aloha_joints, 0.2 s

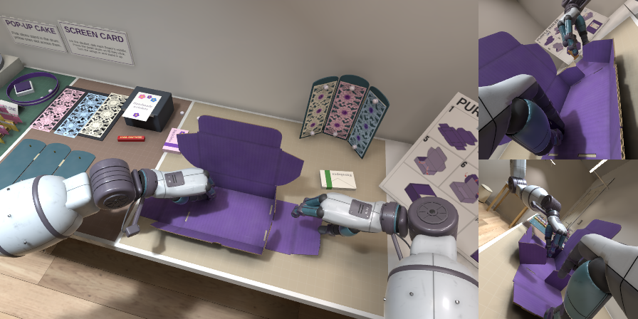R joints 36 46 -9 75 112 -83 -95, 650 -404 60, 20 45 -87, 6 88 47, 38, tips 20 16 154, 22 96 155, 8 54 93. L joints 46 22 -53 100 29 -39 -7, 671 -137 22, 39 -23 -89, -44 81 -40, 0, tips 15 -51 151, 26 -68 156, 9 -56 78. Torso joints 513. Base. Camera 236 -320 745, 62 14 -77, 26 -97 3
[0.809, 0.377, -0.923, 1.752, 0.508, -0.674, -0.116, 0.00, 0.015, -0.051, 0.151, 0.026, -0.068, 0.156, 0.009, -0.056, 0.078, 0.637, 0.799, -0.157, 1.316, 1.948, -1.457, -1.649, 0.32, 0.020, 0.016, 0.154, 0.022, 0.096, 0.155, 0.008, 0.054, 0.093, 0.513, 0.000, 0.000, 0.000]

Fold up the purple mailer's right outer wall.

[0.814, 0.379, -0.935, 1.722, 0.535, -0.646, -0.132, 0.00, 0.023, -0.062, 0.147, 0.028, -0.050, 0.149, 0.009, -0.056, 0.078, 0.640, 0.819, -0.166, 1.387, 1.913, -1.419, -1.571, 0.16, 0.021, 0.027, 0.153, 0.022, 0.096, 0.155, 0.008, 0.054, 0.093, 0.512, 0.000, 0.000, 0.000]
